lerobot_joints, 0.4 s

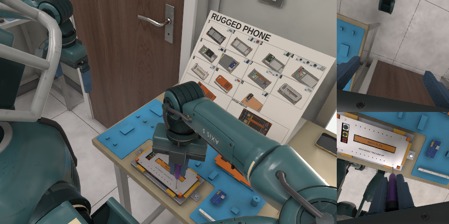R joints 133 47 -116 129 -63 79 42, 325 -165 957, 0 0 -100, 51 -86 0, 14. L joints 133 62 -107 128 118 -97 73, 318 239 1004, 1 2 -100, -15 99 2, 110. Torso joints 291. Base. Camera 15 -400 1495, 55 49 -68, 68 -73 3
{"right_j1.pos": 133.0, "right_j2.pos": 46.8, "right_j3.pos": -115.7, "right_j4.pos": 128.9, "right_j5.pos": -63.0, "right_j6.pos": 79.0, "right_j7.pos": 41.9, "right_grip.pos": 13, "left_j1.pos": 133.3, "left_j2.pos": 62.3, "left_j3.pos": -106.6, "left_j4.pos": 128.0, "left_j5.pos": 118.1, "left_j6.pos": -96.7, "left_j7.pos": 72.9, "left_grip.pos": 100, "t1.pos": 290.7, "forward.pos": 0.0, "left.pos": 0.0, "turn_left.pos": 0.0}

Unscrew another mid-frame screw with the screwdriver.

{"right_j1.pos": 139.4, "right_j2.pos": 44.3, "right_j3.pos": -123.0, "right_j4.pos": 129.0, "right_j5.pos": -60.1, "right_j6.pos": 74.2, "right_j7.pos": 91.5, "right_grip.pos": 0, "left_j1.pos": 133.4, "left_j2.pos": 62.3, "left_j3.pos": -106.6, "left_j4.pos": 127.9, "left_j5.pos": 118.1, "left_j6.pos": -96.7, "left_j7.pos": 72.9, "left_grip.pos": 100, "t1.pos": 290.3, "forward.pos": -0.1, "left.pos": -0.2, "turn_left.pos": 0.0}
